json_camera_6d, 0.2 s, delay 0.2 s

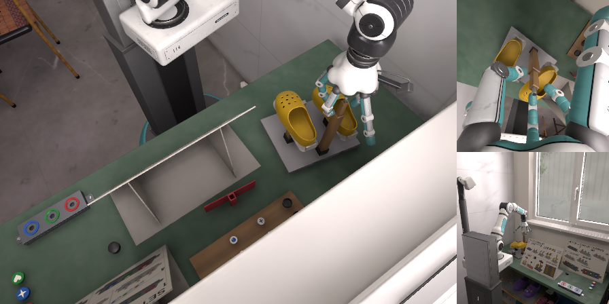R 262 -114 730, 5 45 89, -100 8 1, 45, tips 0 -31 147, 111 -36 130, 17 24 147, -18 25 146, -113 -37 129. Camera 867, -5 -45 -89
{"arm": {"position": [0.262, -0.114, 0.730], "rotation": [0.062, 0.891, -0.450, -0.997, 0.077, 0.014], "gripper": 0.045, "thumb": [0.000, -0.031, 0.147], "index": [0.111, -0.036, 0.130], "middle": [0.017, 0.024, 0.147], "ring": [-0.018, 0.025, 0.146], "little": [-0.113, -0.037, 0.129]}}

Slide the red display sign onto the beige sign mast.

{"arm": {"position": [0.235, -0.118, 0.663], "rotation": [0.262, 0.791, -0.554, -0.952, 0.305, -0.014], "gripper": 0.045, "thumb": [0.000, -0.031, 0.147], "index": [0.114, -0.037, 0.127], "middle": [0.017, 0.024, 0.147], "ring": [-0.018, 0.025, 0.146], "little": [-0.113, -0.037, 0.129]}}
